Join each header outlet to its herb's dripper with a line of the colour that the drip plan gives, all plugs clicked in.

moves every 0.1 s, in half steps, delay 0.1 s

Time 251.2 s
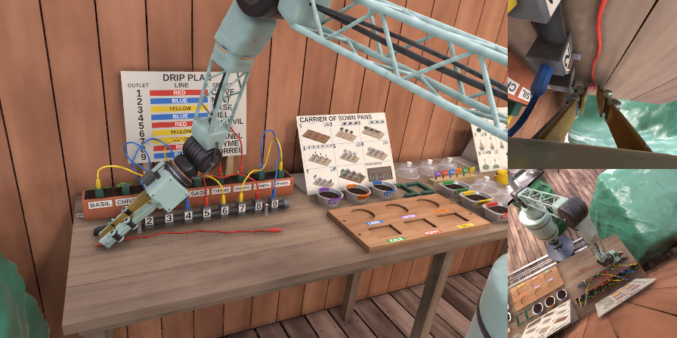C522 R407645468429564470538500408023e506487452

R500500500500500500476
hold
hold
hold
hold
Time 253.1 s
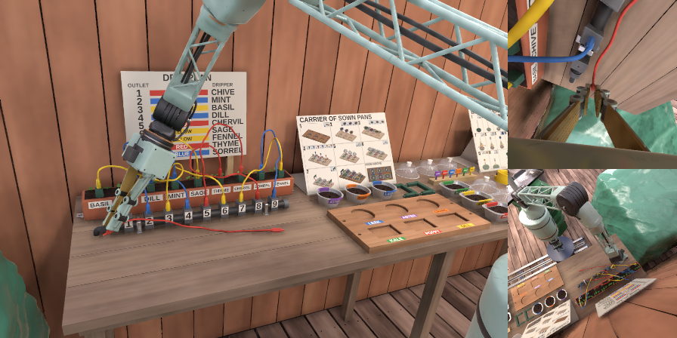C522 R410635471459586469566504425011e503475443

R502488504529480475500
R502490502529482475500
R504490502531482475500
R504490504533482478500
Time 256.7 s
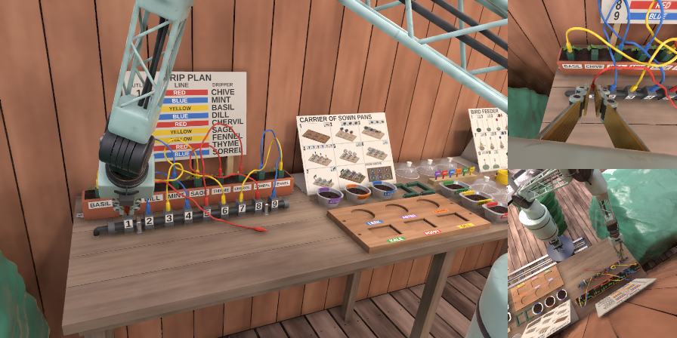C522 R417629479475574563596509527011e484460403

R498506510
R498504506
R498504504
R500508500
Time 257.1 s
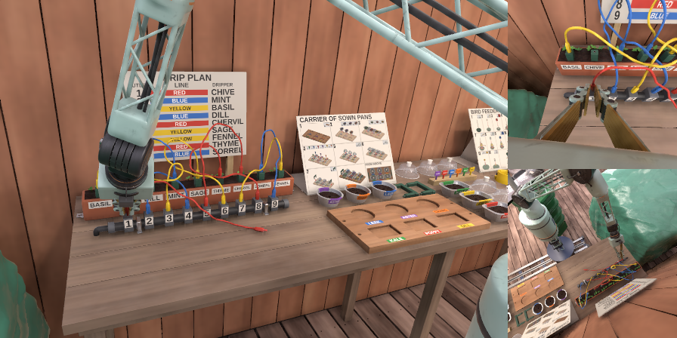C522 R416630481476574563596509527011e484462404

R500516498
R500526498
R500532498
R500528498498500500500
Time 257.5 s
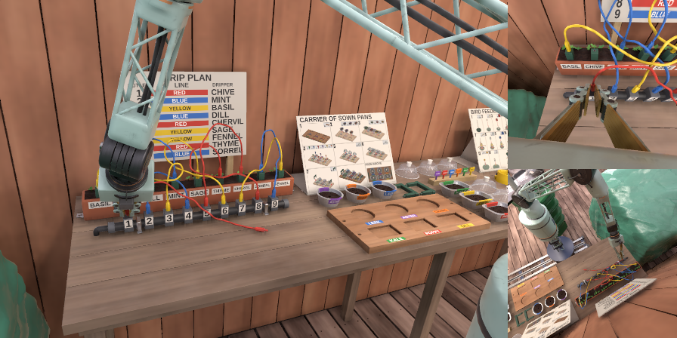C522 R416632481475573564596509527011e483464404

hold
R502508498
R502500500
R502498500
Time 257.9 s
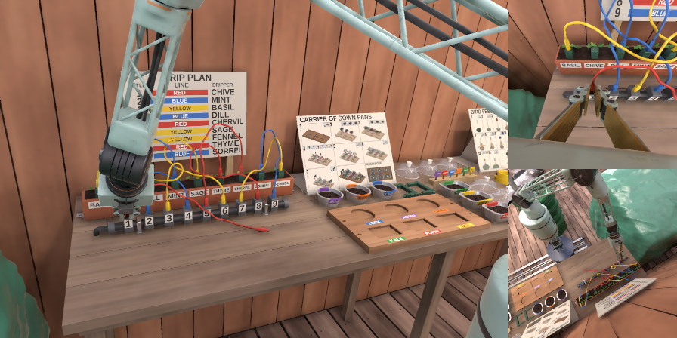C522 R416633481475573564596509527011e482465404

hold
R500498498
hold
R500498500500502498512
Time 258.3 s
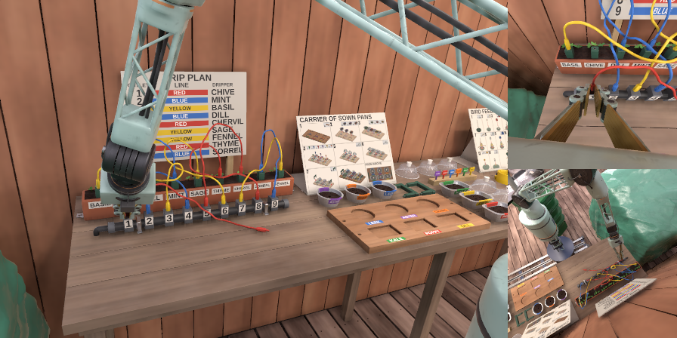C522 R416633481475573563596510527011e483464405

hold
hold
hold
R500498498
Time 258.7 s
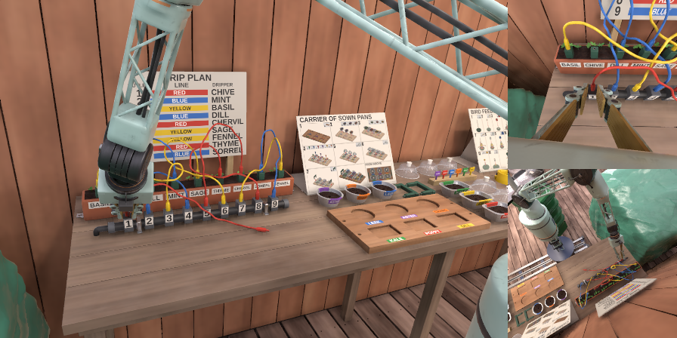C522 R416633481476574563596509526023e483464404

R507480486
R515458473
R529440471504496492500
R539436480509492482500
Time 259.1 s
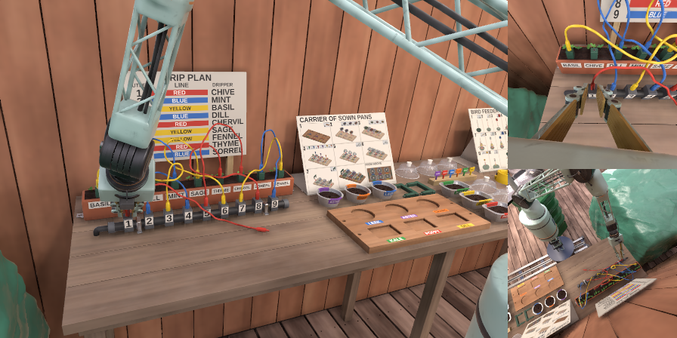C522 R418629478475573563596509527023e484460402

R540446492513490473500
R536456502518490469500
R534466508518492465500
R536470510516494463500
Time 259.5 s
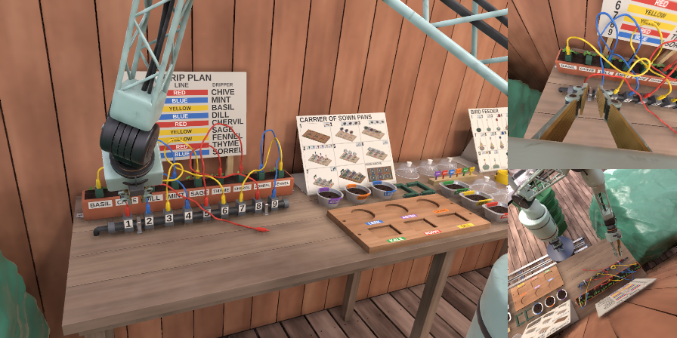C522 R425617476481571568594492534023e488450397

R535470512514496461500
R537474514512496461500
R539478514510496460500
R541482514508498460500
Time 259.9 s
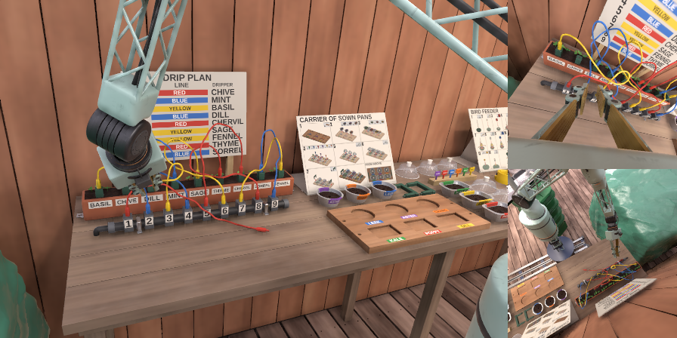C522 R433611478495567574586465538024e488449394

R541488514506498460500
R541492514504500458500
R543496514500502458500
R543502512496502460500
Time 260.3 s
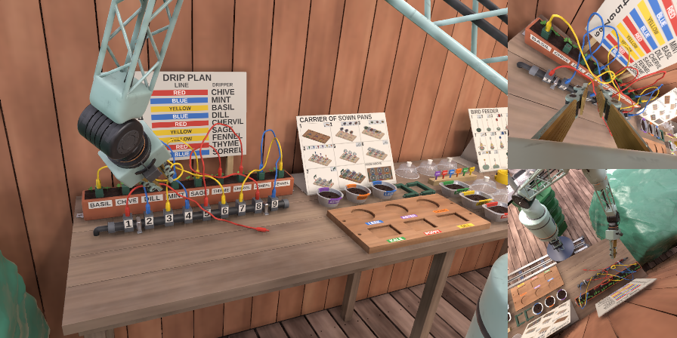C522 R442607481510564576572442539023e486451394

R543504514494502462500
R543506512492502462500
R539510512488504461500
R541512512484504463500
